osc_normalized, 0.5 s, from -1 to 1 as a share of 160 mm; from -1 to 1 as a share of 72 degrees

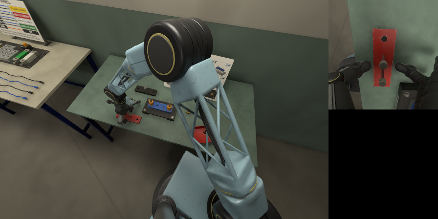R 226 670 26, 0 0 -100, 97 26 -1, 58, tips 0 -41 165, 30 125 157, 0 40 167, -30 124 157. Camera -3 240 821, 43 27 -86, 53 -85 0

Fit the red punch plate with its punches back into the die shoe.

[0.000, 0.000, -0.114, 0.000, 0.000, 0.000, 0.39, 0.000, 0.027, -0.046, 0.000, 0.000, 0.000, 0.000, -0.041, -0.044, 0.000, 0.000, 0.000]
